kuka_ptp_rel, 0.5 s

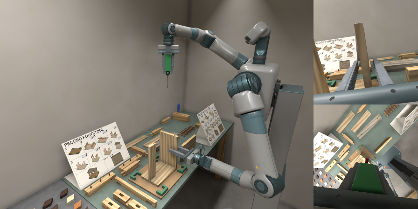R joints 125 -6 -96 67 -55 95 -52, 548 151 668, 0 -1 -100, -82 -57 1, 42. L joints -30 15 -19 111 66 25 -60, 449 215 165, 100 -1 0, -1 -100 0, 44. Torso joints 929. Base. Camera -95 1143 823, 56 -77 -31, -80 -59 1

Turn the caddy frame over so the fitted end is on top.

R: PTP_REL {A1 0.05, A2 0.03, A3 0.02, A4 0.16, A5 0.02, A6 -0.05, A7 0.12}
R: GRIP(31.5)
L: PTP_REL {A1 3.75, A2 -1.91, A3 1.68, A4 -2.03, A5 2.10, A6 -3.22, A7 -2.13}
